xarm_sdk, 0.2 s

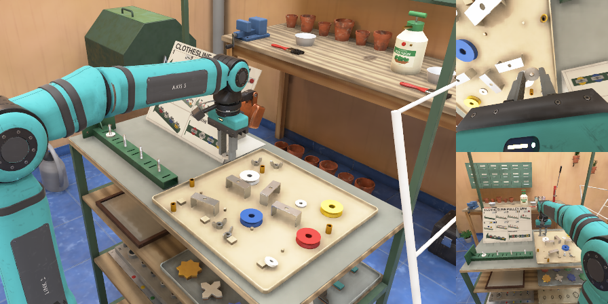R 591 106 99, 0 -1 -100, -7 100 -1, 29. Camera -21 -685 667, 53 69 -49, 80 -61 2
arm.set_servo_cartesian([591.0, 105.9, 98.7, -179.6, 0.2, -176.0])
arm.set_gripper_position(220)

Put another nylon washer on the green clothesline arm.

arm.set_servo_cartesian([549.8, 155.6, 113.6, -179.9, 0.0, -176.0])
arm.set_gripper_position(141)
